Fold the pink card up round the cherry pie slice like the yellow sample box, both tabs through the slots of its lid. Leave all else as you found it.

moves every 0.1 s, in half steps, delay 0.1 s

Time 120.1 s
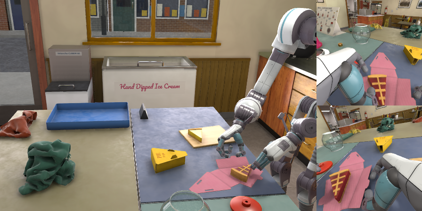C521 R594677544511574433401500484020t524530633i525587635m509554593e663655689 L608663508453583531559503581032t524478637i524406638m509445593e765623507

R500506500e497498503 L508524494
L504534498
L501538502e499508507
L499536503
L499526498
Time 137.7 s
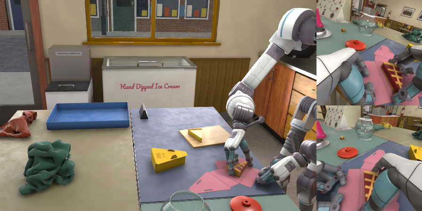C521 R597676523525589462417499444074t521491652i522617656m509554593e633638670 L614681510441571539556500583012t525466633i526422636m509445579e775629515

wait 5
Rm501500500
hold
hold
hold
Ri500494501
hold
Rt501504501
hold
hold
R500508500 L500504500
Rm499500500 L500502500
L500498500
L500492500t499496498i501507497m500499499
Rt499505501 L498486501497500499500t499499499i501504498
Ri499495501 L498482501496498495500m500500501
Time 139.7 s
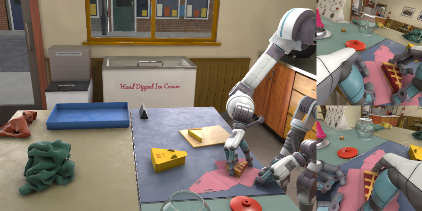C521 R597676523525589462417499444074t522491652i522616656m508554593e633639670 L614680510442571539555500583012t525466634i526422636m509444578e775629515

L497480503495498493500
Rm501500500 L495482504496500495500
L493482505496500495500
L492482506498500495500
Ri499496501 L492484506498500495500t500498499i501505498
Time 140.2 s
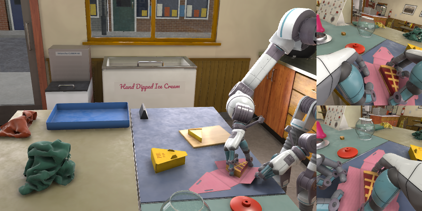C521 R597676523525589462417499444074t522491652i522617656m509554593e633638670 L613675511444575536555500584012t524466633i526422636m509444580e773629514

Ri499496500 L492486506496500495500
Ri499496500 L490486507496500495500i500504498
Ri500496500 L490488507496500495500
L491492504
L498498501
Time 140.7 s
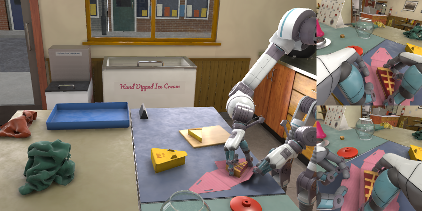C521 R597676523525589462417499444075t522491652i521618655m509554593e633638670 L611671512448579533555501584012t524466634i526422636m509444580e769629513

L503504497
Ri500495501 L506510493503500503500
Ri500494502m499500500 L509514492504500505500
L509516492504500505500
Ri500493501 L508516492504500505500
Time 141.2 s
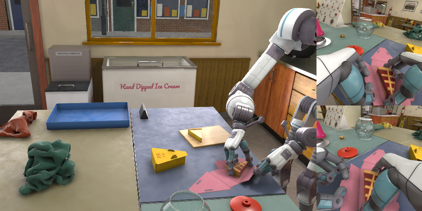C521 R597676523525589462417499444075t522491652i522618656m509554593e633638670 L612673512447577535555500584012t524466634i526422636m509444580e771629513

Rt499505501 L507514495504500505500
Ri500493501 L505514496
R503508501i500495501m501500500 L503512497502500504500e505496498
L503510497e505496498
Ri500494501 Le503500501
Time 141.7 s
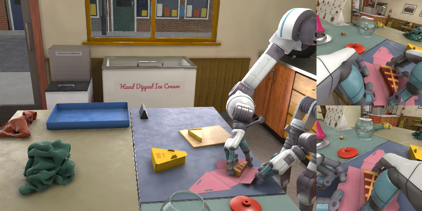C521 R597676523525589462417499444074t522491652i522618656m508554593e633638670 L613676510444574537555500584012t525466634i526422636m509444580e774628514

L499504498t500496498i501504499
Lt500496498
Lt500495498i500503499m500500499
Lt500495498i500503499
Rt498504500
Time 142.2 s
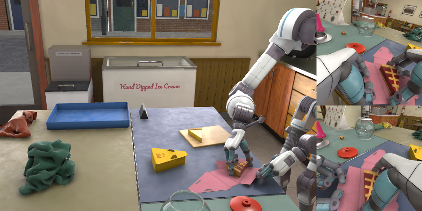C521 R597676523525589462417499444075t522491652i522618656m509554593e633638670 L614677510444574537555500584006t525463632i527428633m509444579e774629514

Ri499493501 Lt500495498i500502499
Rt498505501 Lt500496499
Rt498503500 Lt501493499i501505499
Ri500492501m499500500
Lt501494499i501504500
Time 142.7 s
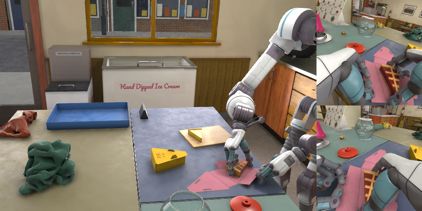C521 R597676523524589462417499444074t522492652i521618656m509554593e633638670 L614677510444574537555500584000t524459631i528432632m509444579e774629514

R500508500501498497500 Lt500494499i500504500
hold
Ri500492502 Lt500494499i500504500
R503508501 Lt501494498
Ri500491502m501500500 Lt501494498i501504499
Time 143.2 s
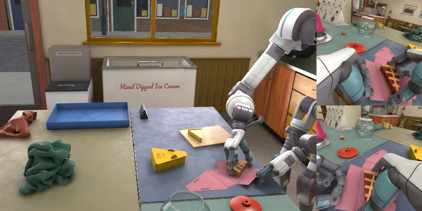C521 R597676523525589462417499444072t521493652i522617656m508554593e633638670 L614677510444574537555500584000t524453631i528437633m509444579e774628514

Ri500491501
Ri500492501 Lt501494498i501505498
Rt500502501
Ri499494501 Lt501492498i500506498
hold
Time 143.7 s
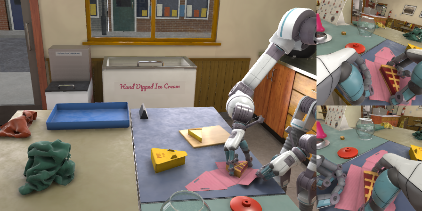C521 R597676523525589462417499444073t521492652i522616656m509554593e633638670 L614677510444574537555500584000t524453632i529438634m509444579e774628514

Rt501504501 Li501506497
Ri500494501 Lt502492496i502507496
Lt502494498i501505498m500499498
Rt501505501 Lt501499500i500501500
Ri500495501 Li499500500m500500502
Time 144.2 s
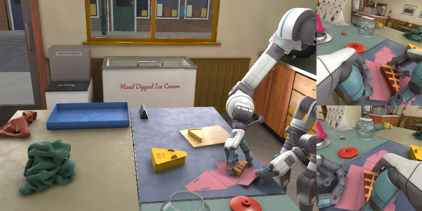C521 R597676523525589462418499443074t521491652i522617656m509554593e633638671 L614677510444574537555500584000t524452633i529438635m509444578e774628514

Li500498500m500501505
Rt501504501m499500500 Lm500502506
Ri500496501 Lt500499499m500501505
Rt501504501
Ri499496500 Lt500499499
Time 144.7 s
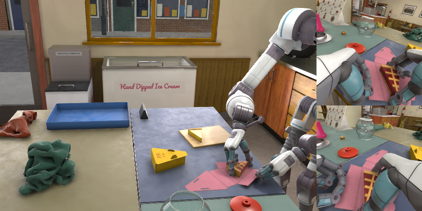C521 R597676523525589462418499443074t522492652i522617656m508554593e633638671 L614677510444574537555500584000t524452633i529435635m509446583e774628514

Ri499496500 Lt501498499i500501499m500500501
Rm501500500 Lt501495498i500504498
Lt501496498i500503498m500500496
Lt501499499i500501500m500500497
Ri499495501 Lm500500499
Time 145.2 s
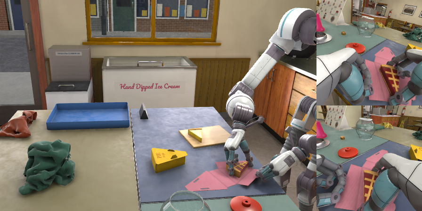C521 R597676523525589462418499443075t523491652i522618655m509554593e633638671 L614677510444574537555500584000t524452633i528436634m509445584e774628514

Lt500499500i500500501m500500502
Ri500494501 Li500500499
Ri500493501 Li500500499m500500502
hold
Li500501500
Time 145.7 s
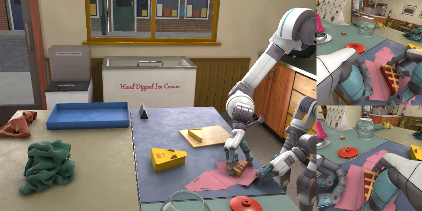C521 R597676523525589462418499443075t523491652i522618655m509554593e633638671 L614677510444574537555500584000t524452633i528435635m509445585e774628514

Ri500492502
hold
Ri500491502
Rt499505501m499500500
Ri500492501
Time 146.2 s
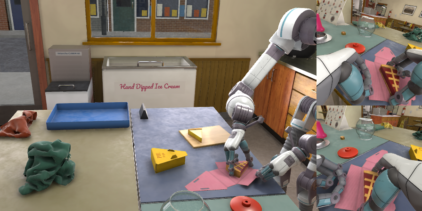C521 R597676523525589462418499443074t523491652i522618656m509554593e633638671 L614677510444574537555500584000t524452633i528435635m509445585e774628514

Ri500493501
Ri500494501m500501500
Li500502499
Lt501498499
Ri499495501m500500501
hold
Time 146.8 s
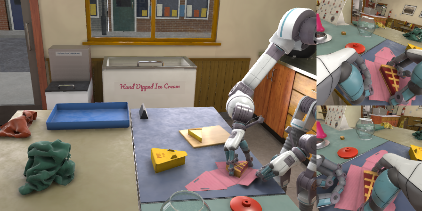C521 R597676523525589462417499444074t523491652i522617656m508555592e633638671 L614677510444574537555500584000t524452633i528435635m509445585e774628514

Rm501500501
hold
Ri500495501
Ri500496500
hold
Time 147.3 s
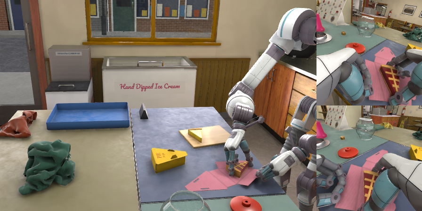C521 R597676523525589462418499443075t523491652i522618656m509555593e633638671 L614677510444574537555500584000t524452633i528435635m509445585e774628514

Ri500497500 Li500501500
Ri500496501
Ri500495501m499500500
Ri500494501m499500499
Ri500493502
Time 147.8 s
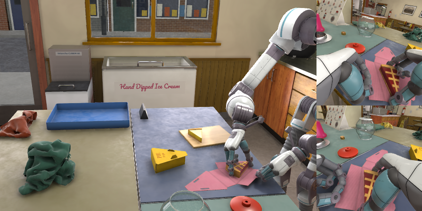C521 R597676523525589462417499443075t523491652i522619655m508555594e633638671 L614677510444574537555500584000t524452633i528435635m509445585e774628514

Rm500499499
Ri499492502
Ri499491501
Ri499492501
Ri499494501
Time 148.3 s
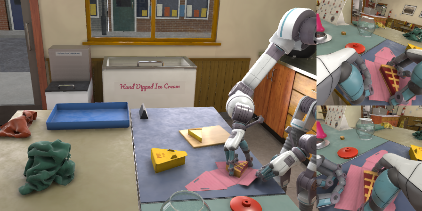C521 R597676523525589462417499444074t523491652i522618656m508554593e633638671 L614677510444574537555500584000t524452633i528435635m509445585e774628514

hold
hold
Rm501500501
Ri500495501
hold
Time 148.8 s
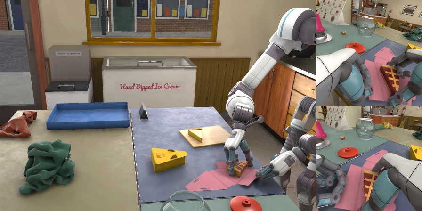C521 R597676523525589462418499443074t523491652i521618656m509554593e633638671 L614677510444574537555500584000t524452633i528435635m509445585e774628514

Ri500496500m500501500
Ri500496500
hold
hold
Ri500495501
Ri500494502
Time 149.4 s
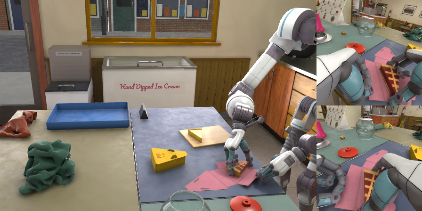C521 R597676523525589462418499443076t523491652i522619655m509555593e633638671 L614677510444574537555500584000t524452633i528435635m509445585e774628514

Ri500493502m499499499
Ri500492502
hold
hold
hold
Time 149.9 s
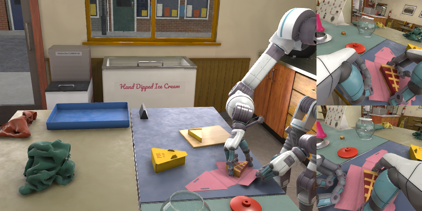C521 R597676523525589462417499444075t523491652i522619656m508554593e633638671 L614677510444574537555500584000t524452633i528435635m509445585e774628514

R502502499 L500496500t501500500i500499500m500500501
R502496499 L502492499t500508501i499491501m500500503
R502484499i499494501m501500500 L501488497t500515502i498482500m500502505
R500470500i500495501 L503488497t500517501i498481500m500501505
R500458500i500496500 L502490495500502500500t500511500m500499505
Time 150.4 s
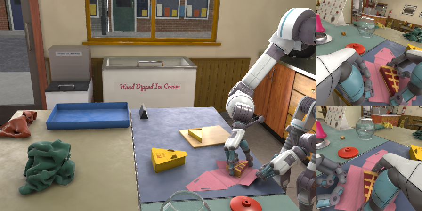C521 R598675523526589463417500444074t522491652i521618656m508554592e633638670 L614675510444574537555500584003t524459634i527426636m509446588e774628514

R501458502t499515504i500493502 L504498494500504500500m500499503
R500464500500502500500t500529503i501481502m500500497e487490501 L503500492500504500500t500502499
R499474503t501543501i502466502m500499496 L504502489501506497500t500501499
R498486505499506498500t502545498i503457500m500500496 L505502487499506498500
R495496509499510498500m500500496 L505500487499506498500
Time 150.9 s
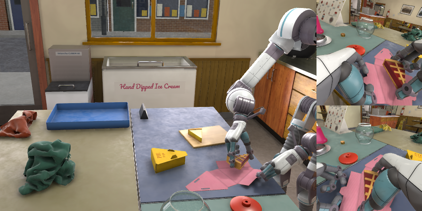C521 R597665523525589462417500444066t522499654i521617656m509554590e630636670 L615674508445574539558500582020t524470633i526413636m509446593e775624510

R496502511499514498500m500500496 L504502489500506500500
R495500513498516501500m500500496 L503498488500506500500
R493502514498516501500 L505502491499506498500
R491502515497518499500t502533498i503464499m500500496 L504500494
R494504516497518499500 L502502495
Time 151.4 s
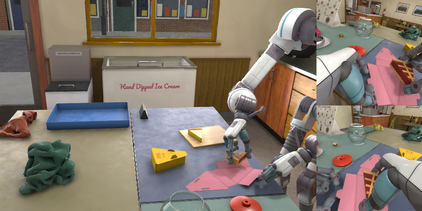C521 R595664526521588458411500455056t521506654i522611657m509554584e633639672 L616674505448575541562500578020t524470633i526413636m509446593e775619506

R494502516498518501500m500500497 L501502497
R491500515498518501500t503533498m500501498 L500506500
R493502514497518499500 L499512503
R493504514497518499500m500502498 L497518503
R493502514500516500500 L497520503
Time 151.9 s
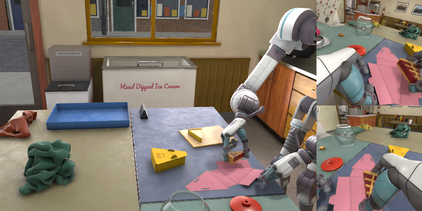C521 R593665530514587452404500472056t522506654i522610657m509555580e640644673 L616676505448575541562500578020t524470633i526413636m509446593e775620506

R494500511500514500500 L497518503
R495500509500512500500e507504501 L497516503
R499504507500508500500 L498512501
R500504504500504500500 L500508500
R500506500 L500504500
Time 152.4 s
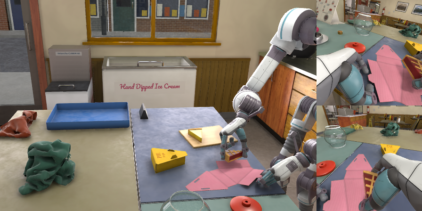C521 R591665532509587451402500482056t522506654i522610657m509556578e642645673 L615679505448575541562500578020t524470633i526413636m509446593e774621507

R500512500
R500520500
R500528500
R500530500t504533498
R500530500
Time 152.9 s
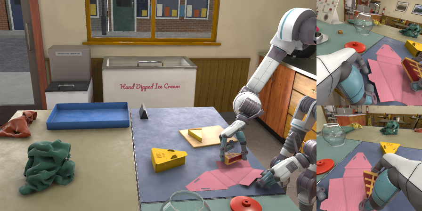C521 R591669532509587451401500483056t522506654i522610657m509556578e644646673 L615680505448575541562500578020t524470633i526413636m509446593e774622507

R500528500
R500522500
R501514502
R501508502
hold
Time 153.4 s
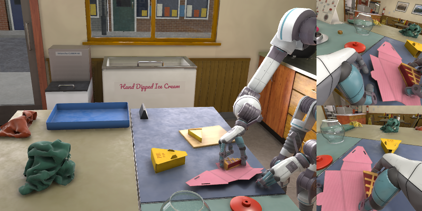C521 R591675532509587451402500483056t523506654i522610657m509556578e646647674 L615680505448575541562500578020t524470633i526413636m509446593e774622507

R500506500
hold
hold
hold
R500504500t502526499i500474500
R500500500t502518501i499482501
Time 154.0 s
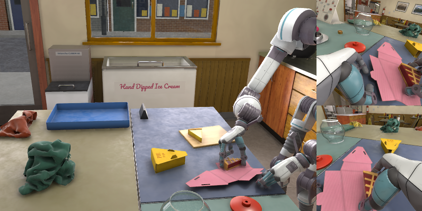C521 R591675532509587451402500483056t523506654i523610657m509556578e646647674 L615680505448575541562500578020t524470633i526413636m509446593e774622507

Rt502511501i499489501
Rt502507501i500492501
Rt501506501i500494501
Rt500505501i500496501
Rt500505501i500497501
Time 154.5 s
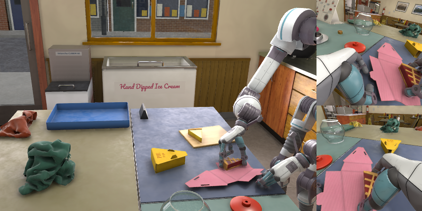C521 R591675532509587451401500483062t524502654i521614657m509556578e646647674 L615680505448575541562500578020t524470633i526413636m509446593e774622507

Rt500504500
Rt500504500
Rt500504500i501494501
hold
Ri500496500
